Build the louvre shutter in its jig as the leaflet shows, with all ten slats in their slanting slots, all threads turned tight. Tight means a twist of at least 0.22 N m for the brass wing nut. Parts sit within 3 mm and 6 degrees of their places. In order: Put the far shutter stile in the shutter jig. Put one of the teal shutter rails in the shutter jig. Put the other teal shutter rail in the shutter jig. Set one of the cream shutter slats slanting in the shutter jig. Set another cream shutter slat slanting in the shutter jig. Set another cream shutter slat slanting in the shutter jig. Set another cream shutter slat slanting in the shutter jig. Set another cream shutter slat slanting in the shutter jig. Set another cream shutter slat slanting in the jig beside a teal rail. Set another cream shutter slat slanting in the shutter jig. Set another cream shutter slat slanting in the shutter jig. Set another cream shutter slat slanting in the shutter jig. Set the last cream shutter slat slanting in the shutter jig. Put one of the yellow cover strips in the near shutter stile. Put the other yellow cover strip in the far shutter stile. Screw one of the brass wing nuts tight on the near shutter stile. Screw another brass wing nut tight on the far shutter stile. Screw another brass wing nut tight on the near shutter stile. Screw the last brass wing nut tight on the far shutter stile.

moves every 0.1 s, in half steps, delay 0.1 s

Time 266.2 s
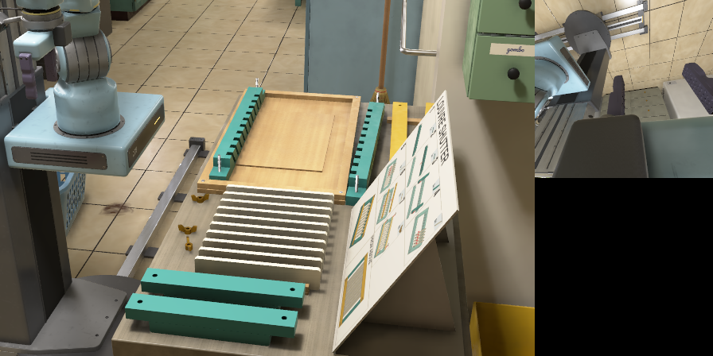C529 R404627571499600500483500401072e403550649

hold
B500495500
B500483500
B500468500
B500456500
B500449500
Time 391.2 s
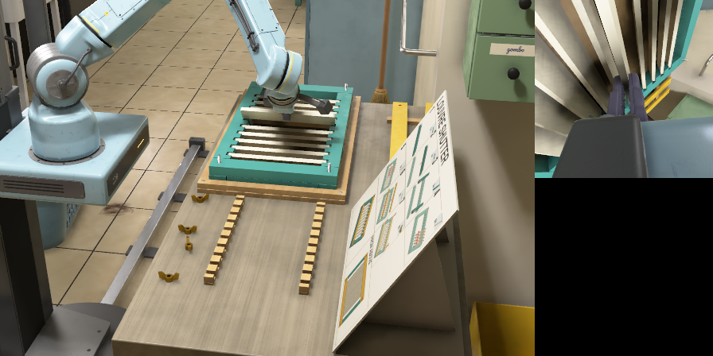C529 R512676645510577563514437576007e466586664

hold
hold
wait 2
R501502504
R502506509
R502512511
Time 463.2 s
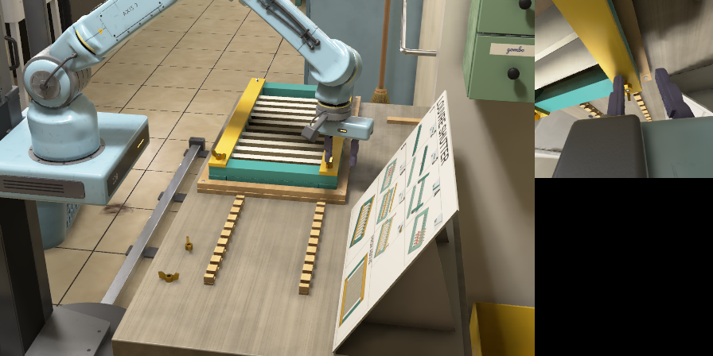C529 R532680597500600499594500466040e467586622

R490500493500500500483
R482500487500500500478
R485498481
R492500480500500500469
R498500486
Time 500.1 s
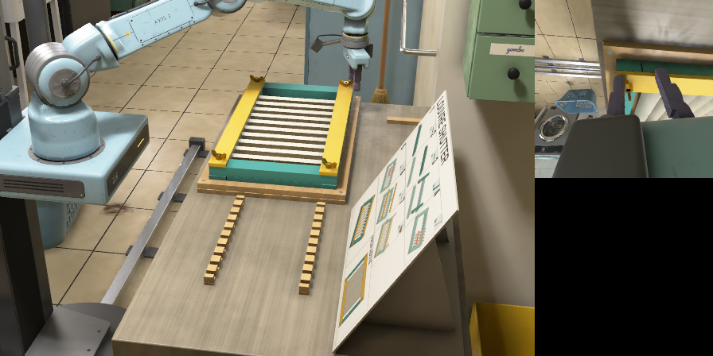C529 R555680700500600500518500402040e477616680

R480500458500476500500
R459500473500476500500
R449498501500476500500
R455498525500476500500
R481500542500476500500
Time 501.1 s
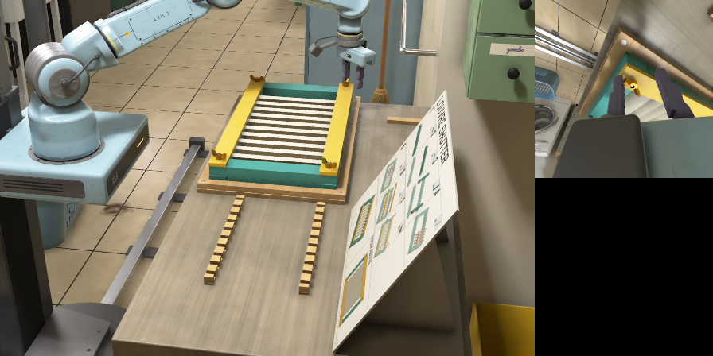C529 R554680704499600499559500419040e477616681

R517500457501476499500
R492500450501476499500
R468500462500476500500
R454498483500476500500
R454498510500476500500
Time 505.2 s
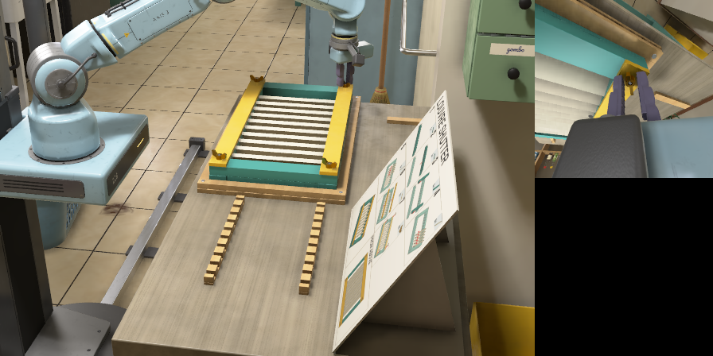C529 R548680700500600500587500549015e475605672

hold
hold
hold
hold
R501498499500522500500
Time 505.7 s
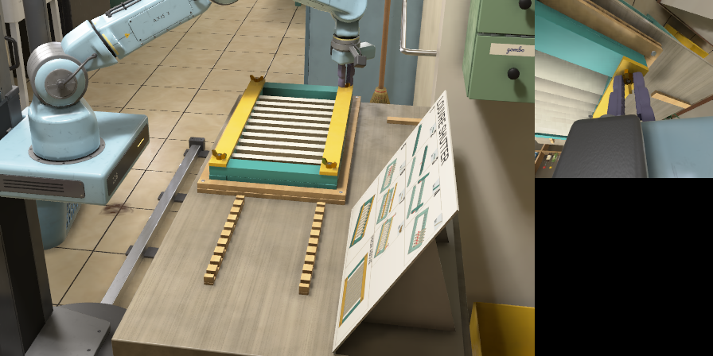C529 R549680700500600500587500549012e475605672

R501500501500558500500
R500500503499586501500
R500500506499604501500
R501500504499610501500
R501500504499610501500e490510531
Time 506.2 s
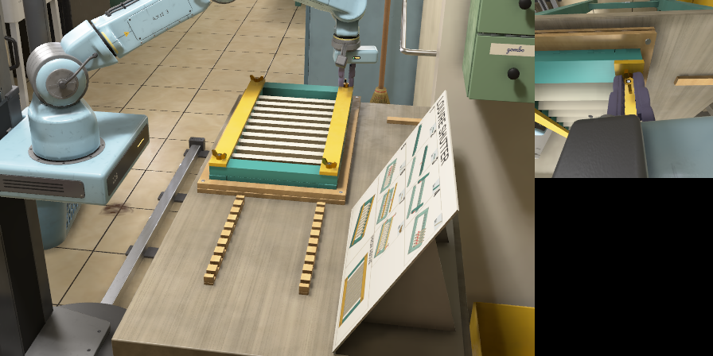C529 R549680701500600501598500482012e474606677

R503500503499606501500
R503500503499592501500
R504500502500582500500
R504500502500580500500
R504500502499578501500
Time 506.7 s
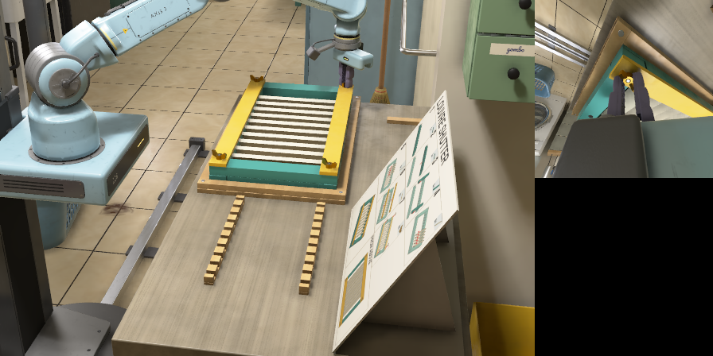C529 R549680702500600501547500412012e472609682

R504500502499580501500
R503500500500572500500
R500500500500486500500
hold
hold
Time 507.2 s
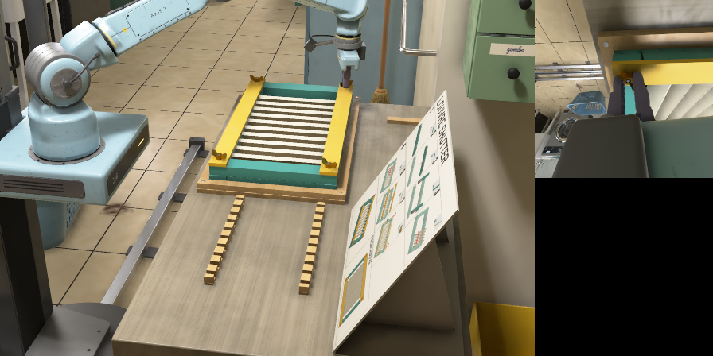C529 R550680702500600500516500401012e473610683

R500500500
hold
R500500500500498500510
hold
hold
hold
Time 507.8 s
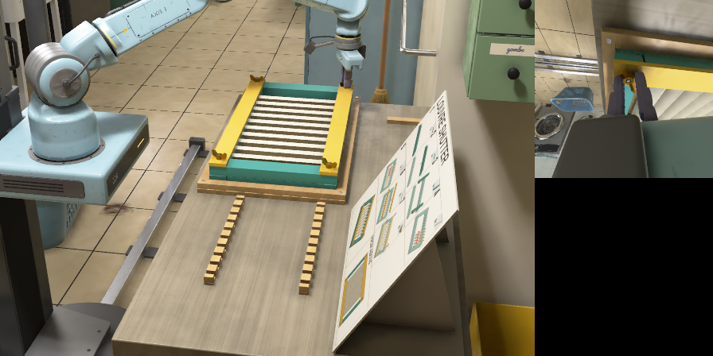C529 R550680702499600500517500401022e473610683

R500498500
R499482501
R497466503500500500540
R494462500500500500540
R489464494500500500540
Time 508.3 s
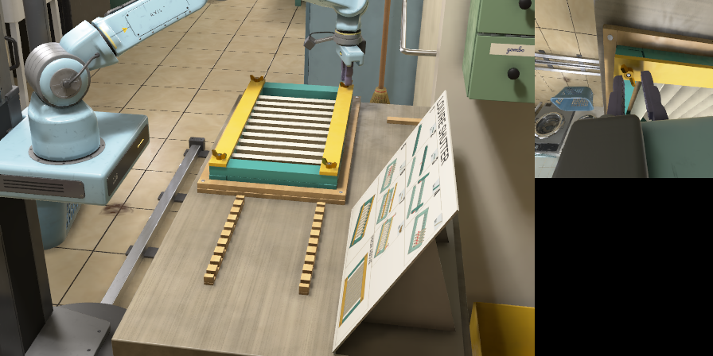C529 R550675702500600500517500402029e471607683

R482452487500500500537
R475436479
R474430478
R474432478
R479444484
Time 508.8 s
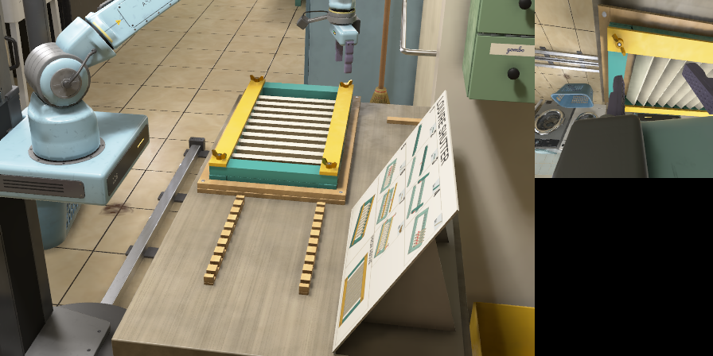C529 R544660698500600500517500402072e464593680

R486462488
R495482494
hold
hold
hold
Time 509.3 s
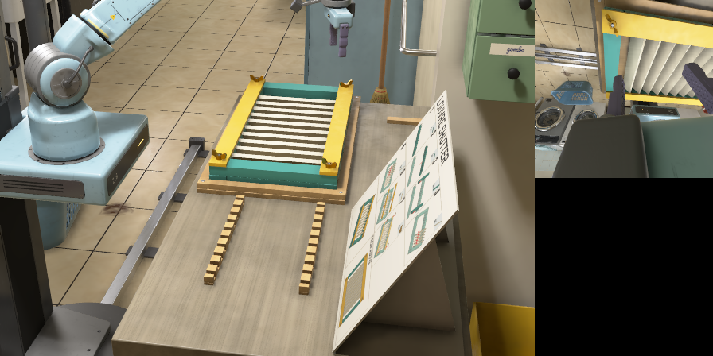C529 R541653696500600500517500402072e462589679

hold
E502502
E517515
E541536
E560553
E560553
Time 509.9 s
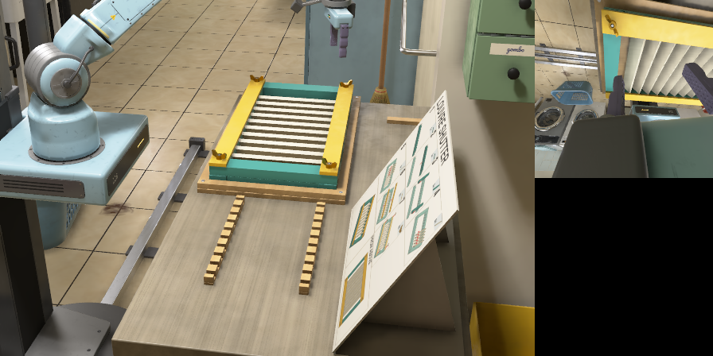C529 R541653696499600500517500402072e462589679

E541536
hold
hold
hold
hold
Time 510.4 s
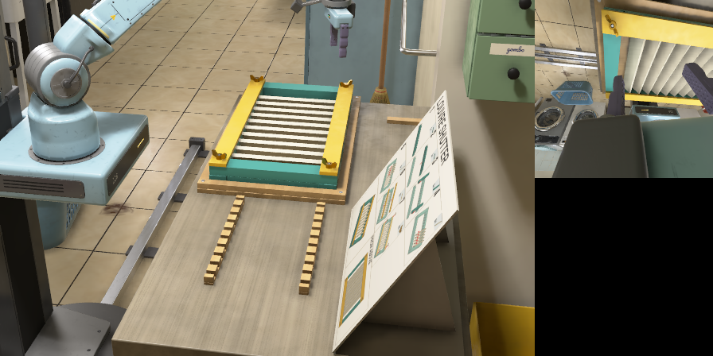C529 R541653696499600500517500402072e462589679

hold
hold
hold
hold
hold
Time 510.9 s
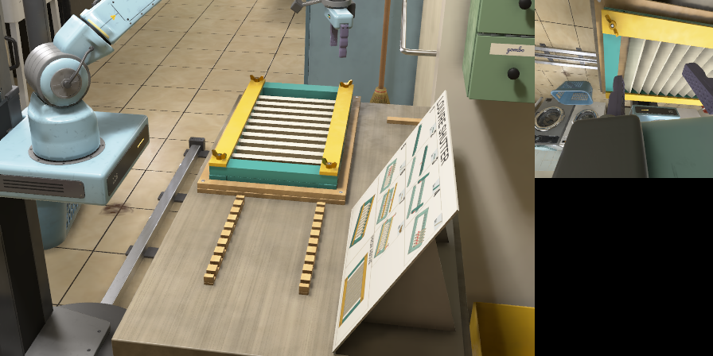C529 R541653696499600500517500402072e462589679

hold
hold
hold
hold
hold
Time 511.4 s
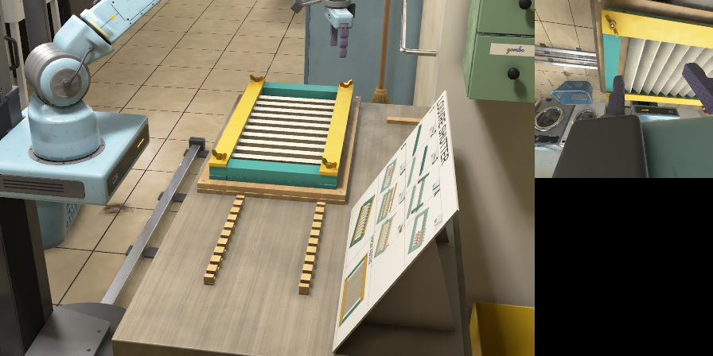C529 R541653696499600500517500402072e462589679

done
